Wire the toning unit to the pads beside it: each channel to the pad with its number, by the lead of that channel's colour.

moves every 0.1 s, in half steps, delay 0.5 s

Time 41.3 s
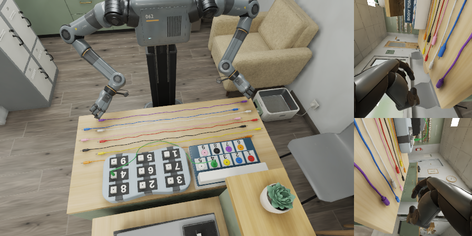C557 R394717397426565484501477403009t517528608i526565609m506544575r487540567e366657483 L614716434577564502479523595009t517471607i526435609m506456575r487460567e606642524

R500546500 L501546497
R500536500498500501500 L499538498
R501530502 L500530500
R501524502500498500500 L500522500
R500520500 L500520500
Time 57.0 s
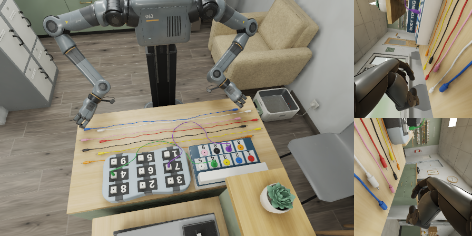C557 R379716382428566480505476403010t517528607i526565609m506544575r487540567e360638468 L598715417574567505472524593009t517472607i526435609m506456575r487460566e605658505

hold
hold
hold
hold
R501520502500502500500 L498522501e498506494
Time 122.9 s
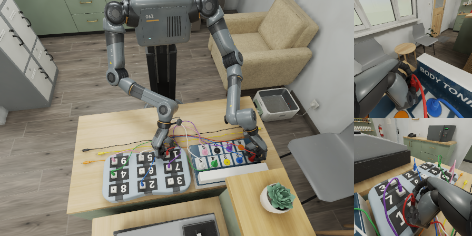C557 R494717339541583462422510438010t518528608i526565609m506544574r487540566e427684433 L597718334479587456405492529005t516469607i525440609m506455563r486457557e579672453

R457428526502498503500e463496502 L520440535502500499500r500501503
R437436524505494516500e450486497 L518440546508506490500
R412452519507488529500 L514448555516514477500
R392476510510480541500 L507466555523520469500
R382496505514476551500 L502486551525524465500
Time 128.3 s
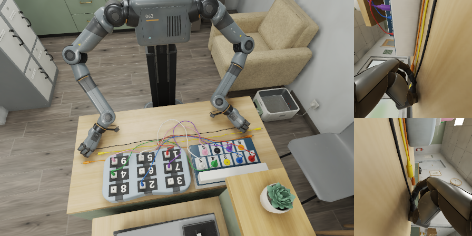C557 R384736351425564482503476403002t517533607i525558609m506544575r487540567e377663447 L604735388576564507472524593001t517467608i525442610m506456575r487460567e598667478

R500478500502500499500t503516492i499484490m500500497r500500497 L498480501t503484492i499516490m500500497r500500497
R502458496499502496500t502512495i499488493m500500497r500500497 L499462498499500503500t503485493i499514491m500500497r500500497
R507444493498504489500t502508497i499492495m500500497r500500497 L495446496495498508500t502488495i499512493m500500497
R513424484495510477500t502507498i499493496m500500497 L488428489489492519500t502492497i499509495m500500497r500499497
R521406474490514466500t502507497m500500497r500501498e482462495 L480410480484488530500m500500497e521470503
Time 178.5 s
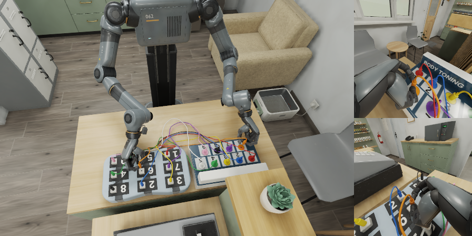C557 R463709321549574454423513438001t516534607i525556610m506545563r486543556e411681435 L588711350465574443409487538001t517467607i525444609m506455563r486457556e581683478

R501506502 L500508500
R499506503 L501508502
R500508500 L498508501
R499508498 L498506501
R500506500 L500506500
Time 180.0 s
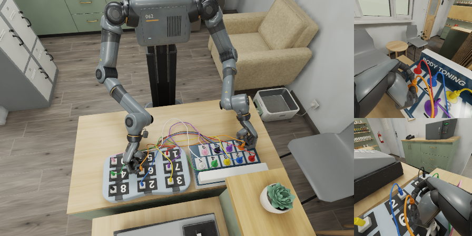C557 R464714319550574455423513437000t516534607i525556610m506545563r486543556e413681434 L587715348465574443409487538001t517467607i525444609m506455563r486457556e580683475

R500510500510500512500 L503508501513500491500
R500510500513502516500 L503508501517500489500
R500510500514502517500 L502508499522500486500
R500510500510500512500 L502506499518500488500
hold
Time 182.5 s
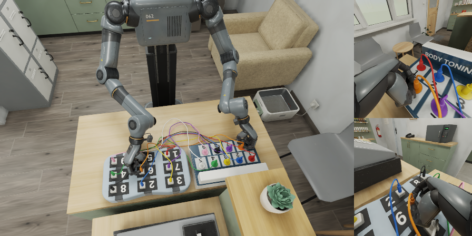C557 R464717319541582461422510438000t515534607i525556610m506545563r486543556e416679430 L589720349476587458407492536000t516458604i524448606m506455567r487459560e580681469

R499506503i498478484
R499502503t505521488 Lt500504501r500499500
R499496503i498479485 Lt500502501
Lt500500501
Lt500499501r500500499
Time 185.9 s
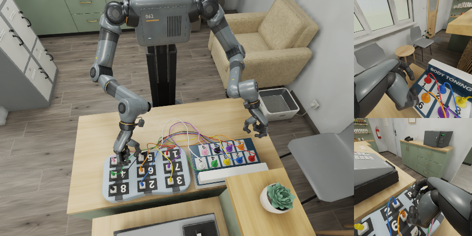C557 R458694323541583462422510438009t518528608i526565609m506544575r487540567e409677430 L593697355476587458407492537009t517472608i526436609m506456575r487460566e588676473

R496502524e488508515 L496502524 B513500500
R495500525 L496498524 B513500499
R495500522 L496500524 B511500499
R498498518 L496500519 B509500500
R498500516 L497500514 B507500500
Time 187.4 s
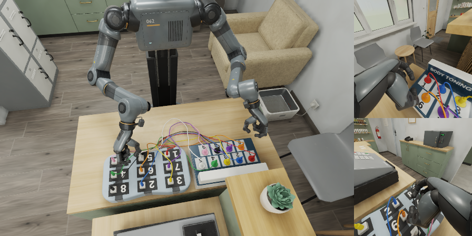C557 R458694324541583462422510438009t518528608i526565609m506544575r487540567e405679427 L593697355476587458407492537009t517472608i526436609m506456575r487460566e590678472

Lt500535512i503465510m500458545
Lt500530505i503472502m500445533
Lt501518500m500452514
Lt500508499m500474502
Lm500489500
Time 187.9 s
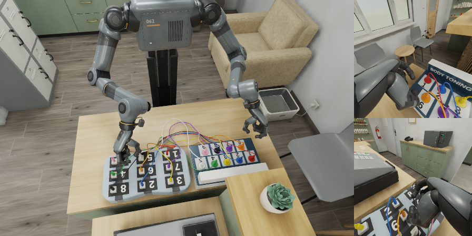C557 R458694324541583462422510438009t518528608i526565609m506544575r487540567e405679427 L593697355476587458407492537018t517477614i526428618m506456583r487460566e590678472

hold
Rt500499501i500501501
Rt499494506i501508509m500501509
Rt499480514i502523515m500512531
Rt499467514i503531513m500541546
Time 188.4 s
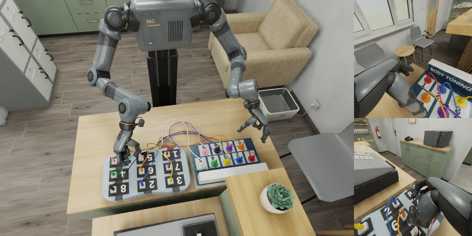C557 R458694324541583462422510438009t518528608i526565609m506544575r487540567e405679427 L593697355476587458407492537096t517512622i529394623m506395625r487460566e590678472

Rt500468507i502527505m500553538
Rt501479501i502518499m500545517
Rt501490499m500528502
Rm500514499
hold
R501500502t500508502i500497501m500497500 Lt500498501i500502501m500503500
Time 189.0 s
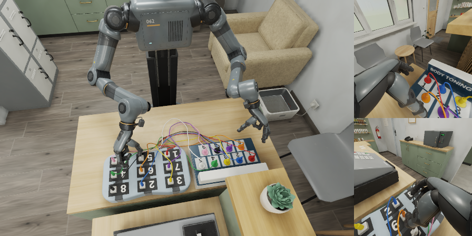C557 R458694324541583462422510438047t516509622i527588625m506556608r487540567e405679427 L593697355476587458407492537096t517512622i529394623m506393625r487460566e590678472

R509500503502498503500t500514502i499492501m500490500 L499500498503500498500t500493502i499508502m500508500
R519500507504496507500t500517501i499489500m500489500 L496500498505500497500t500488501i499512501m500512500
R528500510508494512500t500512500i499491499m500489500 L494498494507500496500t500487501i499510500m500512500
R535502513511494514500t500510500m500488500 L493498493510500493500t500491500i499507499m500512500
R540502514511492514500t500512500i499494499m500488500 L493500493512500492500i499507499m500512500
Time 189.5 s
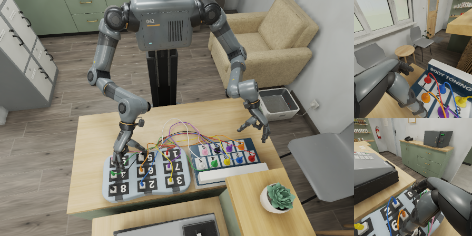C557 R458694324541583462422510438096t517488622i529604624m506607625r487540567e405679427 L593697355476587458407492537096t517512622i529394623m506393625r487460566e590678472

R541502516510492515500t500515500i499489500m500488500 L492500491515502493500t500496499i499510500m500512500
R544500517511492517500t500512500i499488500m500488500 L489498490516502492500t500491500i499511500m500512500
R544500517511492517500t500509500i499488500m500488500 L488500489517500489500t500489500i499511500m500512500
R544500517513492516500t500507500i499488500m500487500e529486471 L487500487518500488500t500491500i499511500m500512500
R541502516513492516500t500502500i499489500m500494500e529484471 L487498487520500490500t500491500i499512500m500505500
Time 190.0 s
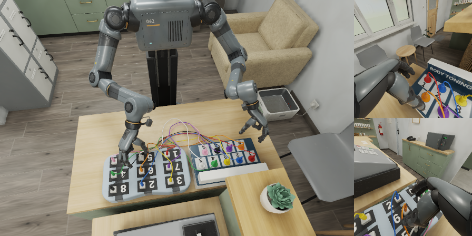C557 R464694326536588468424508436067t517507624i528591625m506591625r487540567e409679423 L592697354479590463407493536072t517497625i528408625m506408625r487460566e590677468

R541502516513492516500t500503500i500495500m500495500 L488498489520502490500t500490500i499506500m500506500
R543500515513492516500t500502499m500498499 L488500489517502489500t500490500i500505500
R544500517511490517500t501513497i500495499m500492498r500500498 L491500489515500490500t500497499i500504499m500504499
R543500515510492515500t500502499i500498499m500498499r500501500 L492498491513500491500t501487497i499510498m500508497r500500498
R540502514511492514500t500510498i500494499m500495499r500500498 L491498494510500493500t500498500i500501500m500501500r500500501
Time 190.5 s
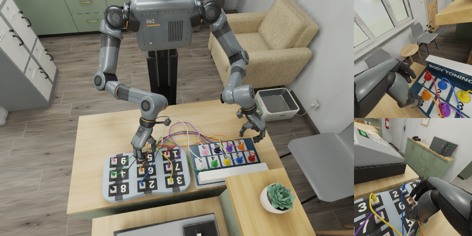C557 R475695331524595480428503431032t517524624i526574625m506571625r487540567e417676416 L589697352487597477407496536044t517487624i526424625m506428625r487460566e589674458

R538502514510492512500t499495502i500501501m500503501r500500501 L492500495508500495500t501489498i500504499m500504499r500500499
R529500512507494510500 L495500496507500496500t499502501i500496501m500496501r500500501
R520500509505496508500 L498498497505500497500
R513500506t500497500i500501500 L497500499
R508500502502498503500 L497502499503502501500
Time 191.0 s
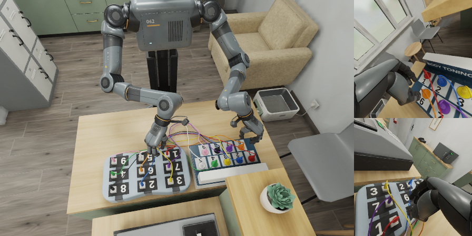C557 R487696336510599492434501425015t518532622i525565624m506563624r487540566e428672410 L587697349496600493407499536022t517475623i525436624m506436624r487460566e586670448

R506500501 L497500499t500501500
L499498498502500499500
R501500502
hold
hold
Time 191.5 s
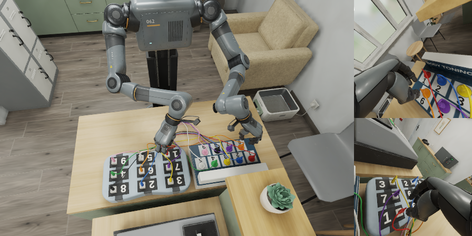C557 R494696339501600499437500422022t517528624i525566625m506566624r487540566e435670408 L586697348500600499407500536021t517472623i525434625m506434624r487460566e585669444

R501514502 L498514501
R501530502 L498530501
R499536503502500499500e496506505 L500536500
R499538503e494506506 L500536500498500501500
R499538503 L500536500
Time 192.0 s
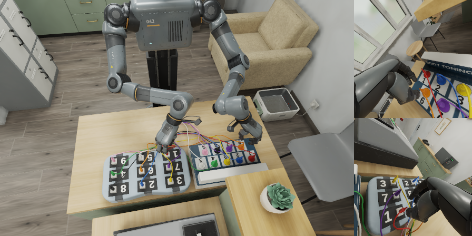C557 R494696339500600500438500422023t517527624i525567625m506566624r487540566e436670408 L585697348500600500407500537022t517473623i525434625m506434624r487460566e584669443

R501534504 L500534500
R501528502 L500528500499500498500
R500522500 L498522501e502500503
R500514500 L498514501
R498508501 L500506500
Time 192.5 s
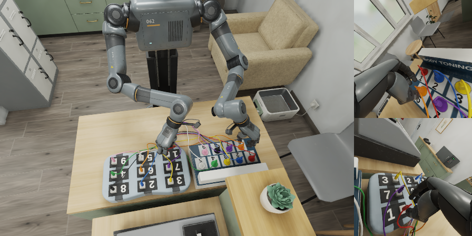C557 R495703339500600500438500422023t517527624i525567625m506566624r487540566e435671409 L585704348500600500407500537022t517473623i525434625m506434624r487460566e583671445

hold
L500500500
R500500500 L500500500
hold
hold
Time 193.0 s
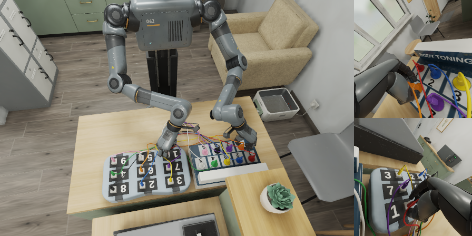C557 R495710340500600500438501422023t517527624i525567625m506566624r487540566e435673411 L585711348500600500407500537022t517473623i525434625m506434624r487460566e583672446

hold
Rt500505500i500495500m500495500 Lt500495500i499506500m500504500
R497500499 L498500501
R497500499499502503500t500505500i499494500m500495500 Li499506499m500504500
Rt500504500i499494500m500495500 Lt500496500i499506499m500504500
R500498500500500500500t500504500i499494500m500495500 Lt500496500i500505500m500504500
Rt500504500i500500499m500495500 Lt500496500i500499500m500504500
Rt500504500i500501499m500500499 Lt500496500m500504500
R501502502t500505500m500501499 L501502502t500501500i500501500m500499500
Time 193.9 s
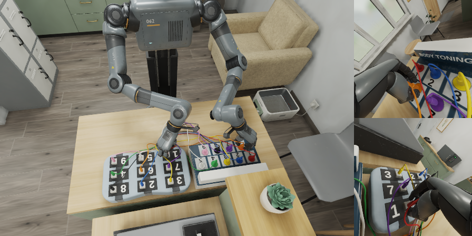C557 R495711340500600500438500422016t517530624i525563625m506563625r487540566e435673411 L585712348500600499407500537016t517470623i525438625m506436624r487460566e583672446

Rt501506498i500494499m500495498 L501502502t501489496i499508498m500505497r500500499
Rt502518492i499487496m500488495r500500498 Lt503477491i499514496m500511495r500500497
Rt503523489i499485495m500485494r500500497 Lt503476490i499514495m500511495
Lr500500497
Rr500500497 Lt503477490i499513495r500500497
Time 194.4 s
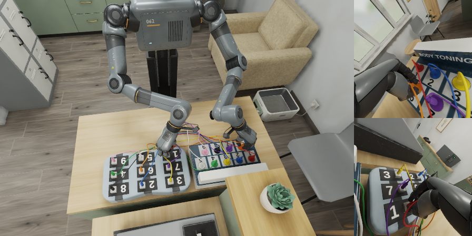C557 R494711340500600500437500422007t517536624i525560625m506558625r487540566e435673411 L585712348500600499407500537007t517465624i525441624m506441625r487460566e583672446

Rr500500497 Lm500511495r500500497
Ri499487495r500500497 Lr500500497
hold
R501504502r500500497 L498504501i499514495r500499497
R501510502 L498510501
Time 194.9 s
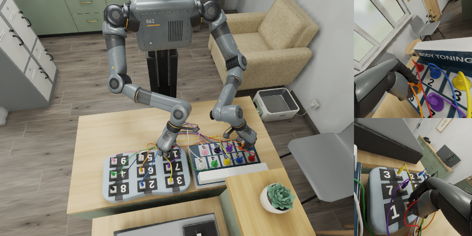C557 R494711340500600500437500422002t517539623i524558624m506557624r487540564e435673411 L585712348500600499407501536002t517462623i524444625m506443624r487460563e583672446

R501516502t503524489i499486494m500486493r500501498 L498516501501500502500t503476489i499515494m500512494r500499498
R501524502t504527487i499484494m500485492r500501498 L500524500t504472487i499517493m500514493r500499499
R500530500t504530485i499482493m500483491 L499530498t505469485i499518492m500516492r500499499
R500536500t504531484r500501499 L499536498t505468484i498519492
R500538500r500502499 L499536498
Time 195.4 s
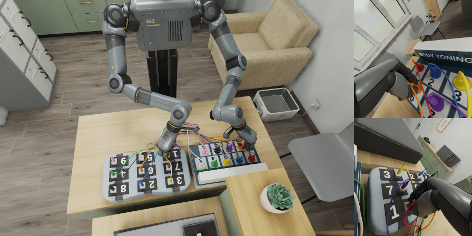C557 R494711340499600500437499422002t517539623i524558624m506557625r487540560e435673411 L585712348501600499407501536002t517462623i524443625m506442624r487459559e583672446

R500540500 L499532498
L499534498
hold
hold
R501528502
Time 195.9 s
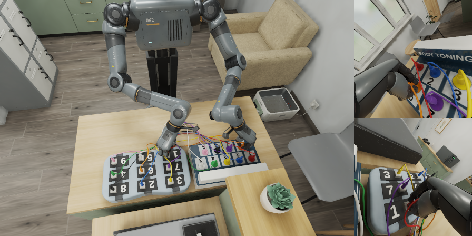C557 R494712340500600498437498422001t517539622i524558625m506557624r487542557e436673411 L585714348501600498407501536001t516461622i524444625m506442624r486458557e582672446

R503516501
R503508501
R503502501
Ri498480491m500482490
R503504501
R503510501
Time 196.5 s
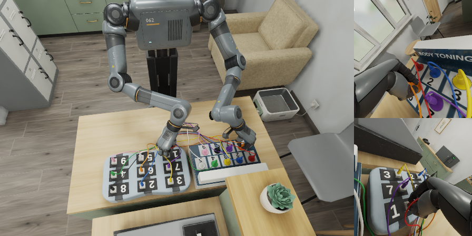C557 R494712340499600498438498422001t517540622i525559625m506557625r486543556e436673411 L585714348501600498407502536001t516461622i524444625m506442624r486457557e582672446

R503516501
R503524501
R503530501
R503536501e497504502
R503542501
R502544499
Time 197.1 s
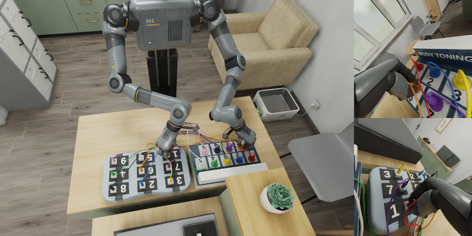C557 R494711340500600499438499422001t517540622i525559625m506556625r486543556e436674411 L585714348501600499407502536001t516461622i524444625m506442624r486457557e582672446

hold
R500544500
hold
hold
R497530499
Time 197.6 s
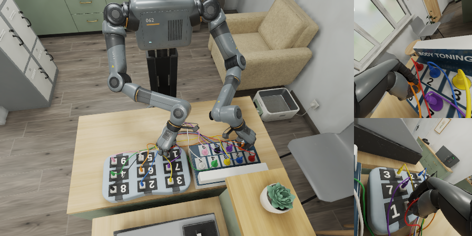C557 R494712340500600497437498422000t517541622i525559625m506556624r486543556e436673411 L585714348501600498407502536001t516461622i524444625m506442624r486457557e582672446

R496516498
R496508498
R497502499
hold
R497504499 L500532500
R499510498
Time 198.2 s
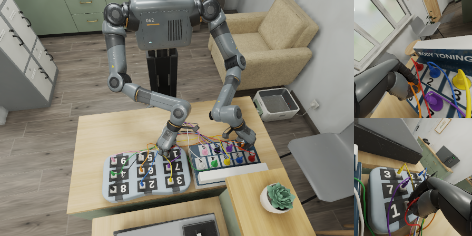C557 R494712340500600498438498422000t517541622i525560625m506555624r486543556e435673411 L585714348501600498407502536001t516461622i524444625m506442624r486457557e582673446

R498516497
R498524497
R498530497
R499536498
R501542497 L500534500
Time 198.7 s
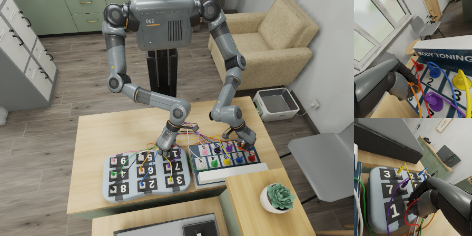C557 R494712341500600499438499422000t517541622i525559625m506555624r486543556e435674411 L585714348501600499407502536001t516461623i524445625m506442624r486457557e582673446

R501544497
R499544498
hold
hold
hold
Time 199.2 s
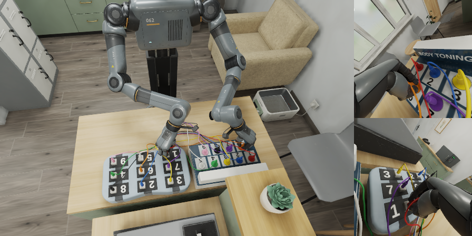C557 R494712340500600497438498422000t517541622i525559625m506555624r486543556e435674412 L585714348501600498407502536001t516461622i524444625m506442624r486457557e582672445

R499530498
R501518497
R501508497
R501502497
hold
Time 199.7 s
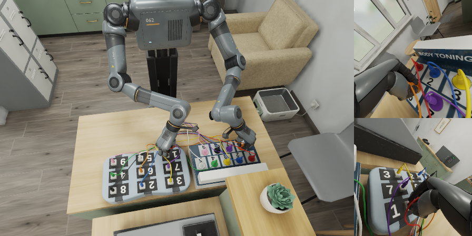C557 R494712340500600497438497422000t517541622i525560625m506555624r486543556e435674411 L585714348501600498407502536001t516461622i524444625m506442624r486457557e582673446

hold
R503510498
R502516496 L500532500
R502524496
R503530498e498500501 L500534500
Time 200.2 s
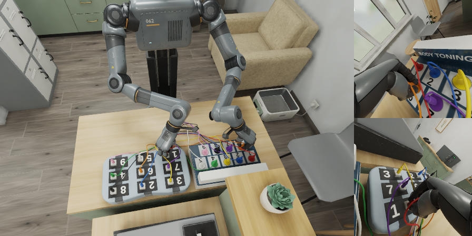C557 R494712340500600499438499422000t517541622i525560625m506555624r486543556e435674411 L585714348501600498407502536001t516461622i524445625m506442624r486457557e582673446

R502536496
R502542496
R502544499
R502544499
hold
hold
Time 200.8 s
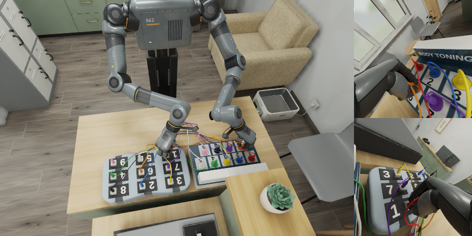C557 R494712340500600498437498422000t517541622i525560625m506555624r486543556e435673411 L585714348501600498407502536001t516461622i524444625m506442624r486457557e582672446

hold
hold
R504530502
R507518503
R507508503
R507502503
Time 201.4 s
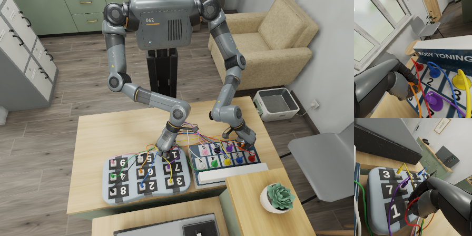C557 R494712339500600497437497422000t517542621i525560625m506555623r486543556e435673411 L585714348501600498407502536001t516461622i524444625m506442624r486457557e582672446

hold
hold
R507510500
R506516498
R507524500
